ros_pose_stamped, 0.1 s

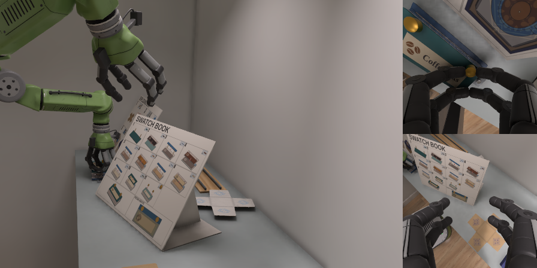R 553 -200 400, 33 52 -79, 84 -54 0, 63, tips 18 -40 147, 18 40 147, -18 40 147, -18 -40 147. L 389 377 31, 0 0 -100, 79 -62 0, 12, tips 19 15 130, 18 -13 131, -18 -7 130, -18 6 130. Base. Camera 604 -985 496, 10 97 -22, 99 -9 6
right_pose: {position: {x: 0.5531, y: -0.1995, z: 0.3998}, orientation: {x: -0.830, y: -0.454, z: -0.282, w: 0.156}}
right_gripper: {position: 0.0633}
right_thumb: {thumb_x: 0.0184, thumb_y: -0.0397, thumb_z: 0.1465}
right_index: {index_x: 0.0184, index_y: 0.0396, index_z: 0.1468}
right_middle: {middle_x: -0.0184, middle_y: 0.0397, middle_z: 0.1466}
right_ring: {ring_x: -0.0184, ring_y: -0.0399, ring_z: 0.1467}
left_pose: {position: {x: 0.3886, y: 0.3772, z: 0.0312}, orientation: {x: -0.899, y: -0.437, z: 0.000, w: 0.000}}
left_gripper: {position: 0.0119}
left_thumb: {thumb_x: 0.0186, thumb_y: 0.0146, thumb_z: 0.1303}
left_index: {index_x: 0.0184, index_y: -0.0133, index_z: 0.1308}
left_middle: {middle_x: -0.0184, middle_y: -0.0067, middle_z: 0.1304}
left_ring: {ring_x: -0.0184, ring_y: 0.0060, ring_z: 0.1304}
base: {forward: 0.0000, left: 0.0000, turn_left: 0.000}

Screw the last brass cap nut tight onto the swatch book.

right_pose: {position: {x: 0.5529, y: -0.1995, z: 0.3999}, orientation: {x: -0.830, y: -0.454, z: -0.282, w: 0.156}}
right_gripper: {position: 0.0641}
right_thumb: {thumb_x: 0.0184, thumb_y: -0.0399, thumb_z: 0.1465}
right_index: {index_x: 0.0184, index_y: 0.0404, index_z: 0.1467}
right_middle: {middle_x: -0.0184, middle_y: 0.0393, middle_z: 0.1462}
right_ring: {ring_x: -0.0184, ring_y: -0.0393, ring_z: 0.1469}
left_pose: {position: {x: 0.3866, y: 0.3786, z: 0.0306}, orientation: {x: -0.921, y: -0.390, z: 0.000, w: 0.000}}
left_gripper: {position: 0.0000}
left_thumb: {thumb_x: 0.0185, thumb_y: 0.0113, thumb_z: 0.1285}
left_index: {index_x: 0.0184, index_y: -0.0102, index_z: 0.1295}
left_middle: {middle_x: -0.0184, middle_y: -0.0044, middle_z: 0.1290}
left_ring: {ring_x: -0.0184, ring_y: 0.0037, ring_z: 0.1290}
base: {forward: -0.0001, left: 0.0000, turn_left: 0.000}
